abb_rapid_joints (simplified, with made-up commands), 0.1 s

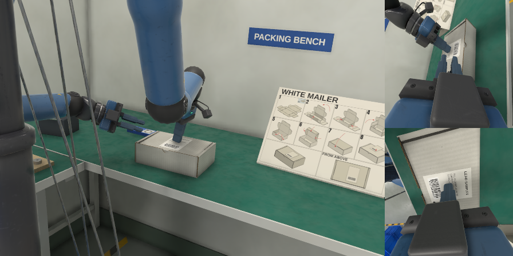R joints -22 19 80 12 -96 -75, 510 8 92, -3 21 -98, 99 15 0, 0. L joints 6 -28 111 -108 51 30, 398 83 146, 67 -67 -32, -49 -8 -87, 14. Torso joints 765. Base. Camera -427 -645 502, 80 51 -31, 55 -83 6
T_ROB_R: MoveAbsJ [-22.1,18.8,80.1,11.7,-95.9,-75.0], v10, fine, tool0;
T_ROB_R: g_MoveTo 0.0;
T_ROB_L: MoveAbsJ [6.0,-28.4,111.5,-108.4,51.2,30.0], v10, fine, tool0;
T_ROB_L: g_MoveTo 14.0;
Set_torso [765.2];
Set_base [0.0,0.0,0.0];

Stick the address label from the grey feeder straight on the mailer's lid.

T_ROB_R: MoveAbsJ [-22.1,18.8,79.1,11.7,-95.0,-75.2], v50, fine, tool0;
T_ROB_L: MoveAbsJ [6.5,-28.2,111.6,-108.5,51.9,30.3], v40, fine, tool0;
Set_base [-0.2,-0.1,0.0];
